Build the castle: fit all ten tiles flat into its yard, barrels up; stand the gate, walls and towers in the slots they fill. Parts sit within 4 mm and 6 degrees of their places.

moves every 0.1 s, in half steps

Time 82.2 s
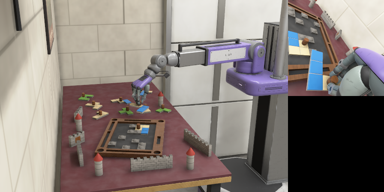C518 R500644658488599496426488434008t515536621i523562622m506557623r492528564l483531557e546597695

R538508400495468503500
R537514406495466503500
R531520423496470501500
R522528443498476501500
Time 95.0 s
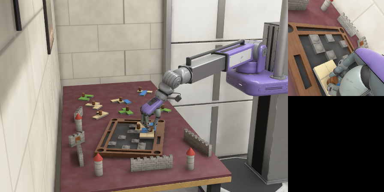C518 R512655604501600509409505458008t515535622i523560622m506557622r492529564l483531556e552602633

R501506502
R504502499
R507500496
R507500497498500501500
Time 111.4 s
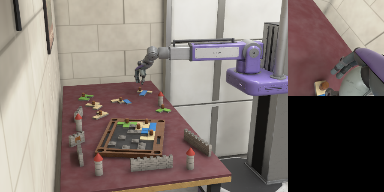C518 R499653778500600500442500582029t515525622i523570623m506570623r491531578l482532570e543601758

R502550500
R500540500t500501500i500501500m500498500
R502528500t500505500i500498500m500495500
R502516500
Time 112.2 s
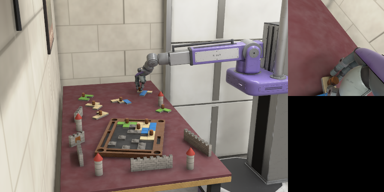C518 R499662778500600500442500582016t515532622i523566623m506561623r491531578l482532570e543610758

Rt500504500i500497500m500495500
Rt500501500m500499500
Rt500499500i500497500
Ri500497500m500500499
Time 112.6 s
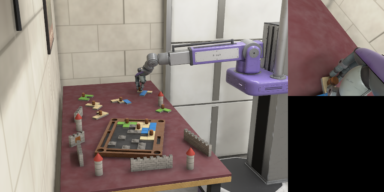C518 R499662778500600500442500582014t515533622i523563623m506560623r491531578l482532570e543610758

R501500502i500497500
Ri500497500
Ri500496499
Ri500496499
R501500502t500501500i500501500
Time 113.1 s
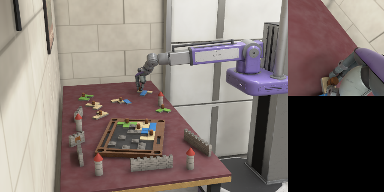C518 R499662778500600500442500582013t515531622i524559622m506560623r491531578l482532570e543610758

Rt501508498i500499500m500497499r500500498
Rt501512496i499497499m500496498r501499496l501499496
R502498500t501510497l502499496
Rt501510497i499494499m500495498r500499496
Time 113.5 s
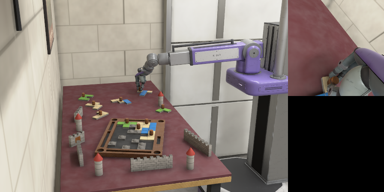C518 R499663779500600500442500582011t515534622i524560622m506559622r492531576l483531567e543610758

R502494500t501513495i499492498m499493497r500499496l502500496
R502488500r500499496l501499496
R502480500t502515495i498492498m499492497r500499496l501499496
R500472500i498492498m500492497r500499496l500499496
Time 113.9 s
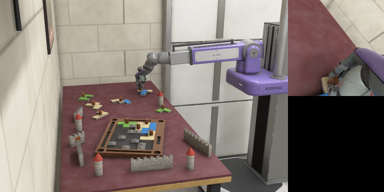C518 R499661778500600500442500582009t515534621i524559622m505559622r492529572l484530562e543608758

R500474500t502515494r500499496
Rt502516494r500499496l500500498
Rt502517493i499492498r500499496l500501498
Rr500500496
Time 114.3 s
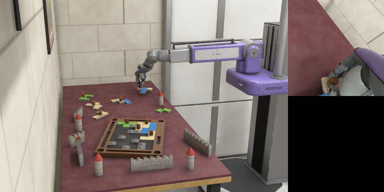C518 R499658778500600500442500582009t515534622i523558622m506558622r492528568l483530559e543606758

R501498502t502518493r500500496l500501498
Rm500492497
Ri498491497m500492496r500500497 B507500500
Rt503519492m500491496 B518499500
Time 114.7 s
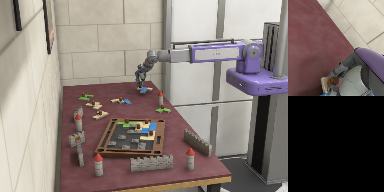C518 R498657778500600500442500582009t515534622i524558622m506558623r492528565l483531556e542606758

Rm499491496 B531498500
Rt503520492 B541498500
Ri498490497 B549498500
B555497500
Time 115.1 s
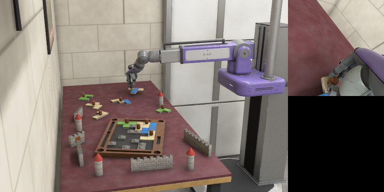C518 R482657775500600500442500582009t515535622i524559622m506558622r492528564l483531556e526606755

B557497500
B555497499
B549498499
B542498500
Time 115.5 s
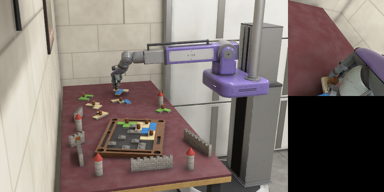C518 R461658772500600500442500582009t515535622i524559622m506558622r492528564l483531556e503606751

B532498500
B518499500
hold
hold
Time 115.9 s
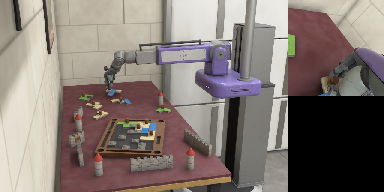C518 R450657770500600500442500582009t515535622i524559622m506558622r492528564l483531556e495605749

hold
hold
hold
hold
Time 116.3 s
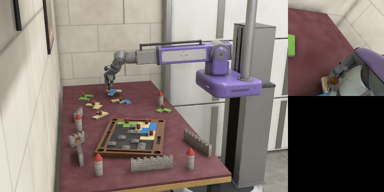C518 R450658770500600500442500582009t515535622i524559622m506558622r492528564l483531556e494606749

R503490495
R503482486500496500500
R505478472500488500500
R506478458498480500500
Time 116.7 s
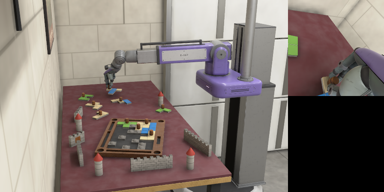C518 R450655767500600500439500580009t515535622i524559622m506558622r492528564l483531556e495604747

R510476432498472501500
R513474411496466501500
R517476395496464499500
R516480391496464499500
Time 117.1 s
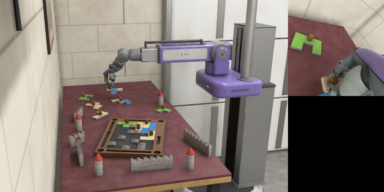C518 R452651753500600499426501567009t515535622i524559622m506558622r492528564l483531556e501600738

R517482387498466500500
R514484388496468499500
R515486386496468499500
R515488386496468499500
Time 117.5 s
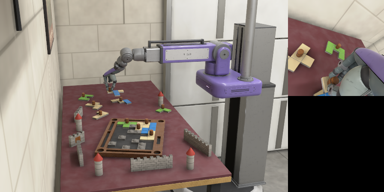C518 R455648730501600498412502548009t515535622i524559622m506558622r492528564l483531556e506597725

R517488385496470499500
R517490387496472499500
R516490389496472499500
R515492386496472499500
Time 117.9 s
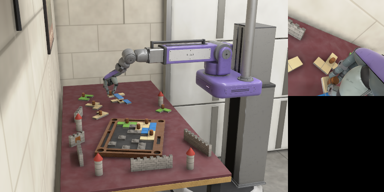C518 R458646707502600497404503529009t515535622i524559622m506558622r492528564l483531556e509595710

R515492386496470499500
R515494386496470499500
R517494387496472499500
R515494386497472497500
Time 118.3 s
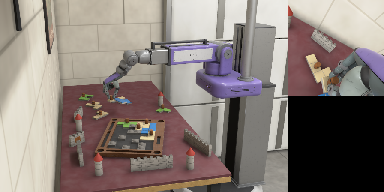C518 R462645680503600496400504506009t515535622i524559622m506558622r492528564l483531556e510594696

R515496386497472497500
R514496388498472500500
R516498389498472500500
R517498387497470497500
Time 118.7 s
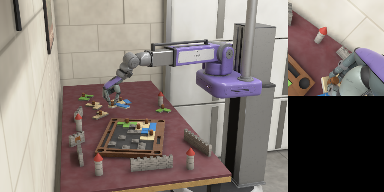C518 R465644657505600497401505487009t515535622i524559622m506558622r492528564l483531556e510594680

R515500384497470497500
R514502388497470497500
R514504388497468497500
R514504388497468497500
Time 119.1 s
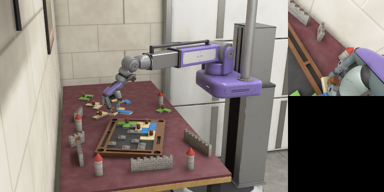C518 R468645633508600497406507465009t515535622i524559622m506558622r492528564l483531556e508594664

R515506386496466499500
R514510388496464499500
R514516396499462498500
R511518408499464498500
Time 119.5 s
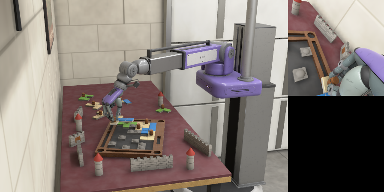C518 R470647613509600498416507446009t515535622i524559622m506558622r492528564l483531556e505596648

R508526430499472498500t502519492i498489496m500490495
R507530454497482497500
R503530478498490500500
R501524494
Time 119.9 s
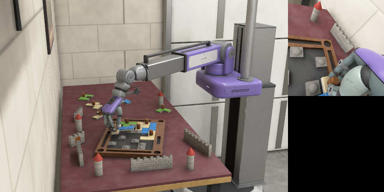C518 R472654600511599500427508432009t515535622i524558622m506558622r492528564l483531556e502601639

R500512502498500500500
R501504504
hold
hold
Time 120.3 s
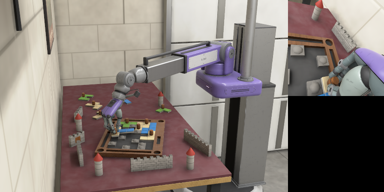C518 R472656600511599499427508432009t515535622i524558622m506558622r492528564l483531556e502603640

hold
hold
R500496502
R500494502
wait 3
R500502500504502501500
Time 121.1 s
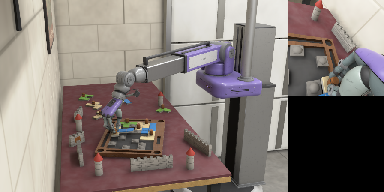C518 R472655600511599499427508432009t515535622i524558622m506558622r492528564l483531556e502603640

R500506500508506500500
R500506500
R500504502
R498502501
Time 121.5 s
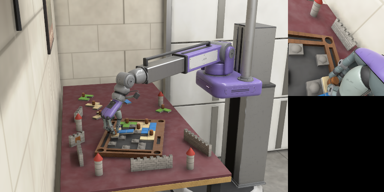C518 R472657599512599503426510434009t515535622i524558622m506558622r492528564l483531556e502603637

R495500503
hold
R500498502499500504500
R501500502501500506500
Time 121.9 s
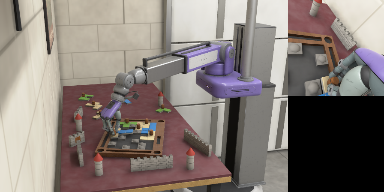C518 R471657599511599503426510434009t515534622i524558622m506558622r492528564l483531556e502604637

R504500501502500511500
R504502501502500511500
R506504501502500511500
R504506501500500508500
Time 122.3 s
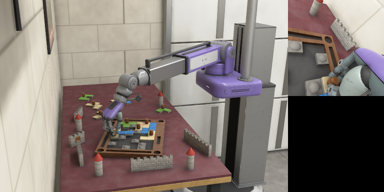C518 R471658599504600504425506434009t515534622i524558622m506558622r492528564l483531556e505605637

R504506501501500506500
hold
R501502502500500502500t503520492
R501500502
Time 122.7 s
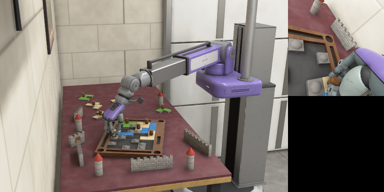C518 R472659599501600504425504434009t515534622i524558622m506558622r492528564l483531556e507607637

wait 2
R501498502t502510496i499495499m500495498r500500499
Rt500501500i500501500m500501500r500500499
Rt500499500r499500500
Rr499500500
Rt500499500i500501500m500501500r500500499
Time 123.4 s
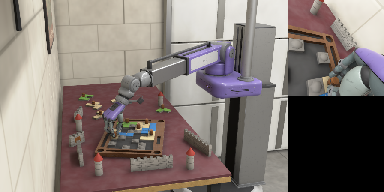C518 R472660599501600504425503434013t515532622i524560622m506560622r492528564l483531556e507607637

Rr501500500
R501496502t500495500i500505500m500506500l500500501
Rt500493500i500509501m500509500r500501505l500499505
Rt500495500r499501505l500500509
Rt500498500r499503507l500500506
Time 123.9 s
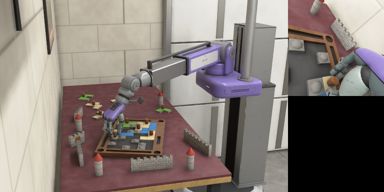C518 R472659599501600504425503434027t515526622i524569623m507568622r492529570l483531562e507607637

Rm500501500r499502508l500501508
R500496502t500499500i499501500m500501500r499502507
R500486502l500501506
R501472504l500501502
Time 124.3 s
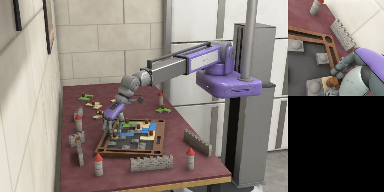C518 R472658599501600504425503434029t514526622i523570623m507569622r491532578l482531569e507606637

R499456514l500501502
R491446529l500501502
R482452557498498500500
R474462582
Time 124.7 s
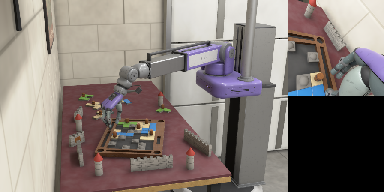C518 R469649607501600503425503433029t514526622i523570623m507570622r491532578l482532570e506598643

R471474598498498501500
R468480601
R468484601500498500500
R468486601500498500500
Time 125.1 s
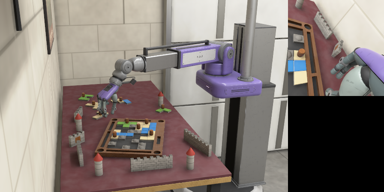C518 R462645628501600502426502432029t514526622i523570623m507570622r491532578l482532570e501595661

R470490602
R470494602
R468498601500498500500
R467500603
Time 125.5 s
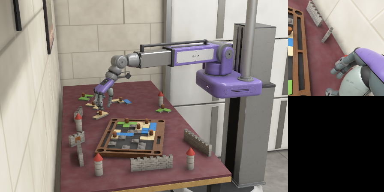C518 R456645648500600502427501432029t514526622i523570623m507570622r491532578l482532570e496595679

R467502603498498500500
R468506599
R472512592
R477516581500500502500
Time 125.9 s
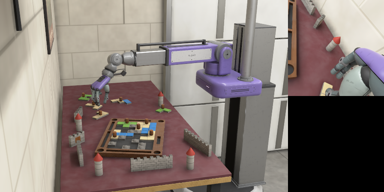C518 R450647667501600500428501431029t514526622i523570623m507570622r491532578l482532570e491596697

R482520557
R489522538
R495516519500498500500
hold
